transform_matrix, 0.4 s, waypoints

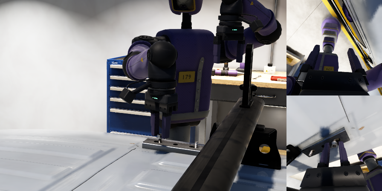R 465 -313 1042, 0 0 -100, -93 -37 0, 21. L 327 -30 1191, 0 0 -100, 0 -100 0, 68. Camera 1215 -697 1295, -89 40 -20, 41 91 2
right matrix: 0.366 -0.930 0.003 0.465 -0.930 -0.366 0.002 -0.313 0.000 -0.004 -1.000 1.042; gripper: 0.021
left matrix: 1.000 0.002 -0.002 0.327 0.002 -1.000 0.002 -0.030 -0.002 -0.002 -1.000 1.191; gripper: 0.068

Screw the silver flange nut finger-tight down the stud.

right matrix: 0.954 -0.299 0.000 0.464 -0.299 -0.954 -0.002 -0.313 0.000 0.002 -1.000 1.042
left matrix: 1.000 0.002 -0.001 0.327 0.002 -1.000 0.001 -0.031 -0.001 -0.001 -1.000 1.191
